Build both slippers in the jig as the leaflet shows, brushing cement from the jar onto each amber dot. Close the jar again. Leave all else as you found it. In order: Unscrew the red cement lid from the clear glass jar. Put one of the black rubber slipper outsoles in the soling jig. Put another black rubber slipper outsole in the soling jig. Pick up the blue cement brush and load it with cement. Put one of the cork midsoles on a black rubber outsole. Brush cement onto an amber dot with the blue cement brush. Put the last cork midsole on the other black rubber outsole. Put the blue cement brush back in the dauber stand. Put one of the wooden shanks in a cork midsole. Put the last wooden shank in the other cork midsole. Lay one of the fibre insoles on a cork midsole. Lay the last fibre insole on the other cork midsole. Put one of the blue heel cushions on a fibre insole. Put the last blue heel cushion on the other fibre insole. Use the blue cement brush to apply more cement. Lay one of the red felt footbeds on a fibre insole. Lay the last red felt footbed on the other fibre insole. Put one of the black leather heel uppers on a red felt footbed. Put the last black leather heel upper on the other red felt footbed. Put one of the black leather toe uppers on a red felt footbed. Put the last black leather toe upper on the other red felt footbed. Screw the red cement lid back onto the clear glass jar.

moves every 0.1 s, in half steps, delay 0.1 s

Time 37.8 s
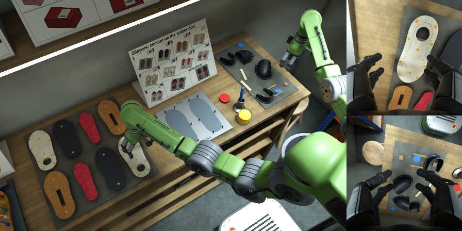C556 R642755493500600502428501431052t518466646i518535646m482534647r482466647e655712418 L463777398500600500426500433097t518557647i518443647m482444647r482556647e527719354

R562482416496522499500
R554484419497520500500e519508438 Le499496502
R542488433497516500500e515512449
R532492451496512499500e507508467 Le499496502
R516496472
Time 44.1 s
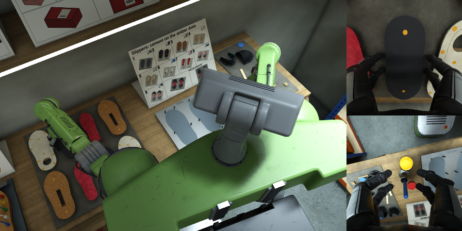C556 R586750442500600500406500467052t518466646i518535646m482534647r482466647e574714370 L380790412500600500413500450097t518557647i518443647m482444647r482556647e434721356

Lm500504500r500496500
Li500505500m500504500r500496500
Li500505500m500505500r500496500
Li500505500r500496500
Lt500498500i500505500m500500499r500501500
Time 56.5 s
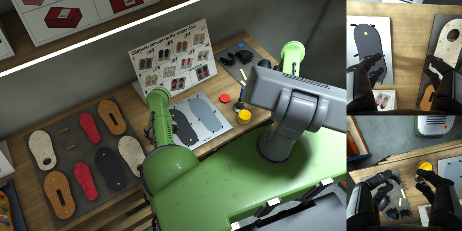C556 R608750443500600500406500467052t518466646i518535646m482534647r482466647e596714372 L483772407501600500414501449097t518557647i518444647m482444647r482557647e495733334

L407488436
L407492436
L406494438
L406494438
L404498436499502502500
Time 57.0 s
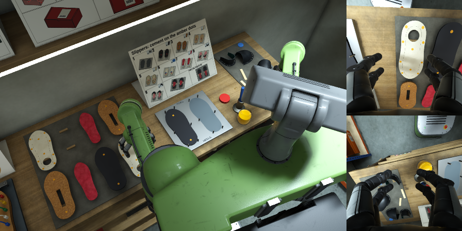C556 R608750443500600500406500467052t518466646i518535646m482534647r482466647e597714372 L458769391501600500414501449097t518557647i518444647m482444647r482557647e492730326

L406502438
L407508436
L410514439
L434524454
L463532473
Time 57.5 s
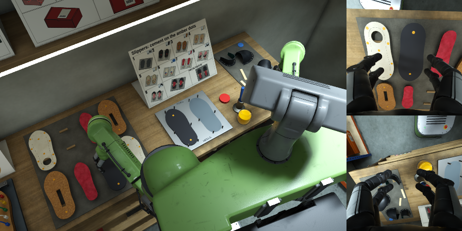C556 R608750443500600500406500467052t518466646i518535646m482534647r482466647e596714372 L436772376501600500414501450097t518557647i518444647m482444647r482557647e488730324

L485530487
L495520496
L500510497
L501504498
L501502498
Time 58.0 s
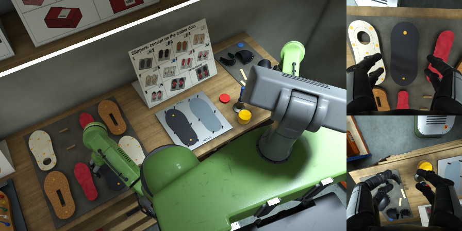C556 R608750443500600500406500467052t518466646i518535646m482534647r482466647e596714372 L434777375500600500414500449097t518557647i518444647m482444647r482557647e488733324

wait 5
L501500498
hold
hold
hold
L501508498
L501518498
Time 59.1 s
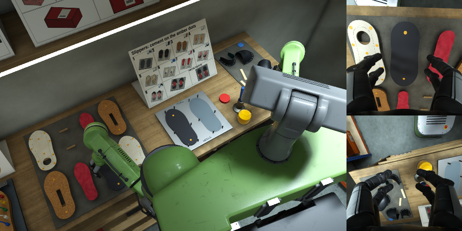C556 R608750443500600500406500467052t518466646i518535646m482534647r482466647e596714372 L434778375500600500414500449097t518557647i518444647m482444647r482557647e489734323

L500530497
L498536499502500501500
L498538499
L501534498
L501528498
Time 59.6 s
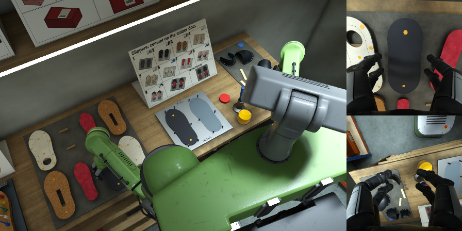C556 R608750443500600500406500467052t518466646i518535646m482534647r482466647e596714372 L434787375500600500414500450097t518557647i518444647m482444647r482557647e489738323

L501520498
hold
L500502497
hold
hold
Lt500497500i500503500m500503500r500497500
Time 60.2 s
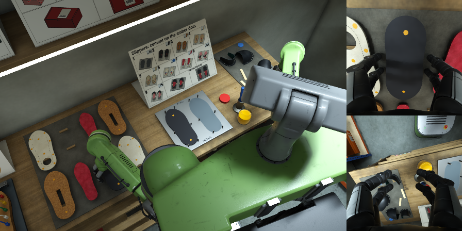C556 R608750443500600500406500467052t518466646i518535646m482534647r482466647e596714372 L434790375500600500414500450096t518556647i518444647m482444647r482556647e490739322

Lt500495500i500505500m500505500r500495500
Lm500505500r500495500
Lt500497500i500505500m500505500r500495500
Lt500498500i500505500m500505500r500495500
Li500505500m500505500r500495500
Lt500497500i500505500m500501500r500499500
